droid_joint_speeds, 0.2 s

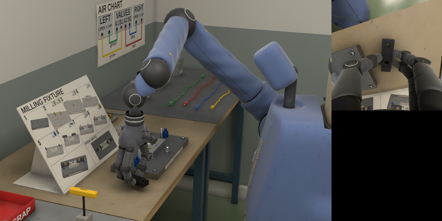R joints 135 -8 -97 95 -70 42 136, 523 327 43, 0 1 -100, 45 89 1, 24, tips 0 -23 176, 15 23 177, -15 23 178. Torso joints 307. Base. Camera 133 1724 766, 19 -92 -33, -98 -21 2

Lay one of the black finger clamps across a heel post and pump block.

[0.29, 0.27, -0.02, 0.12, 0.00, 0.30, -0.91, 0.94, 0.000, 0.000, 0.000, 0.000, 0.000, 0.000, 0.000, 0.000, 0.000, -0.002, 0.000, 0.000, 0.00]
